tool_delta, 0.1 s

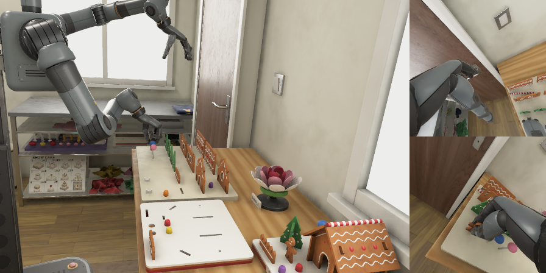R -205 457 1385, 1 100 1, 97 -1 22, 3, tips 16 34 124, 24 52 125, 6 55 124, -13 40 66. L -116 84 1462, 0 100 0, -89 0 -47, 96, tips 17 13 122, 29 -106 123, 6 -107 125, -18 -107 121. Base. Camera 513, 2 29 96, 100 -8 0

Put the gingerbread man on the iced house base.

R500500501500500500497t502515495i500497498m500497498r500500497 L500500500 B500500500
